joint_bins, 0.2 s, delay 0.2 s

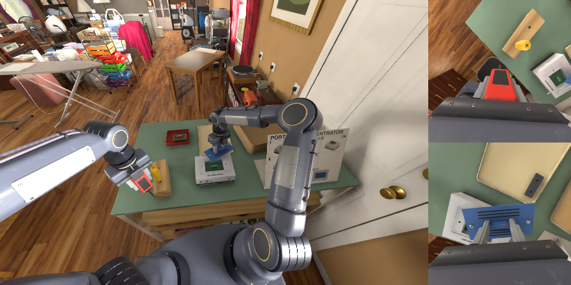R joints 9 44 26 86 -42 65 11, 524 -160 137, 0 -1 -100, 39 -92 1, 43. L joints -44 3 -23 114 -19 72 62, 331 176 275, 0 0 -100, 57 -82 0, 42. Torso joints 583. Base. Camera 41 -10 737, 65 -16 -74, -24 -97 0

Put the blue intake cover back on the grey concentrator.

120 123 122 140 132 121 163 74 128 128 128 128 128 128 128 66 128 128 128 128
